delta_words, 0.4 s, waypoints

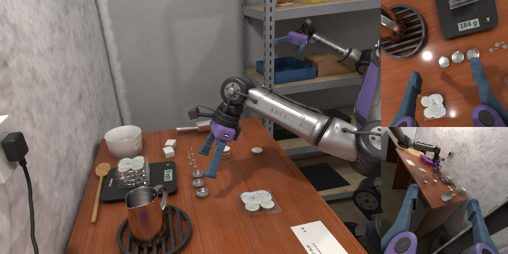R 397 285 1354, -60 7 -80, -78 -26 56, 100. L 2 437 711, -43 90 -4, -11 -1 99, 100. Camera 541, -4 42 91, 99 10 0

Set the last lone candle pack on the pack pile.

R right 0 tipaway 0 L right 147 down 28 near 57 tipright 1
